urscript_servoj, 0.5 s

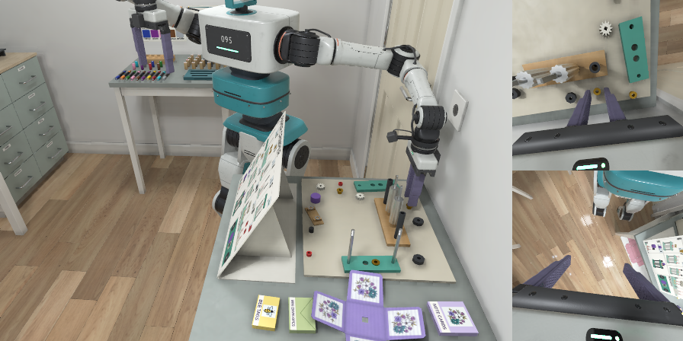R joints 128 34 -92 107 -54 99 -105, 355 -117 1167, 0 0 -100, 0 100 0, 128. L joints 101 133 -109 97 -99 80 -90, 91 662 846, 0 0 -100, -83 -56 0, 32. Torso joints 378. Base. Camera 1054 912 1539, -63 -56 -55, -65 76 -3
servoj([2.2368, 0.5921, -1.6131, 1.8606, -0.9436, 1.7206, -1.8360]) # right
rq_move(0) # right
servoj([1.7666, 2.3220, -1.9035, 1.6926, -1.7272, 1.4022, -1.5664]) # left
rq_move(191) # left
set_torso([0.378])
set_base([0.000, 0.000, 0.0000])

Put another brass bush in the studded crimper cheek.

servoj([1.7784, 2.3082, -1.9607, 1.6680, -1.7349, 1.3537, -1.5676]) # left
set_base([0.000, 0.000, -0.0001])
